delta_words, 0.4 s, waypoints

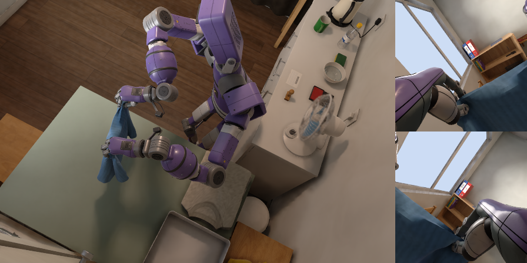R -118 1187 615, -43 90 4, -90 -43 9, 1, tips 17 32 124, 22 49 125, 4 48 126, -13 47 122. L -135 1186 419, -43 90 4, 90 44 -8, 0, tips 20 -44 121, 26 -60 126, 4 -59 126, -13 -53 122. Base. Camera 2426, 15 91 40, 99 -16 0

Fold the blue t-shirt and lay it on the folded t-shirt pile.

R left 12 up 5 away 7 ccw 12 tipleft 2 close 1t502534485i496478488m502487493r500500500 L right 29 up 4 away 7 ccw 12 tipleft 2 close 1t500476487i494522491m501513494r500501500 B500500500
